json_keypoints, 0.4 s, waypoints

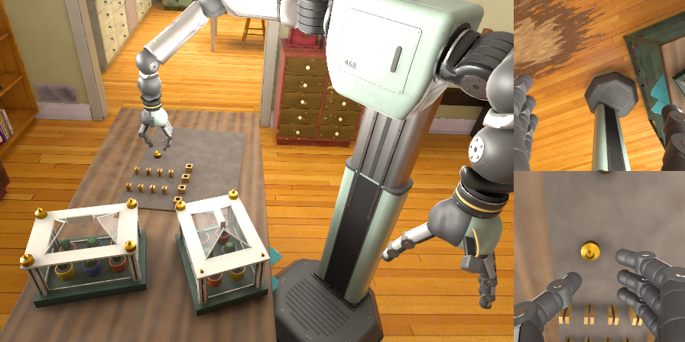R 415 -607 78, -1 2 -100, -79 61 2, 36, tips 0 -28 145, 23 25 147, 0 26 147, -23 26 147. L 448 381 378, -1 0 -100, 40 -92 0, 126, tips 0 76 145, 23 -74 147, 0 -74 147, -23 -74 147. Base. Camera 931 440 847, -56 -56 -61, -74 67 6
{"right": {"points": [416.7, -609.7, 198.3, 437.5, -624.5, 77.7, 392.9, -590.4, 78.9], "thumb": [0.0, -27.8, 145.2], "index": [23.0, 25.1, 146.7], "middle": [0.0, 26.1, 146.5], "ring": [-23.0, 25.7, 146.5]}, "left": {"points": [449.2, 381.0, 497.8, 477.9, 314.4, 377.4, 418.9, 448.1, 378.1], "thumb": [0.0, 75.7, 144.9], "index": [23.0, -74.1, 146.5], "middle": [0.0, -74.1, 146.5], "ring": [-23.0, -74.1, 146.5]}, "base": [0.0, 0.0, 0.000]}

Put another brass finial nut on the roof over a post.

{"right": {"points": [416.7, -627.2, 182.4, 437.9, -642.7, 61.9, 393.2, -608.5, 62.8], "thumb": [0.0, -27.7, 145.3], "index": [23.0, 24.9, 146.3], "middle": [0.0, 26.0, 146.5], "ring": [-23.0, 25.8, 146.4]}, "left": {"points": [449.0, 381.2, 497.8, 477.7, 314.5, 377.5, 418.8, 448.2, 378.1]}, "base": [0.1, -0.1, 0.000]}
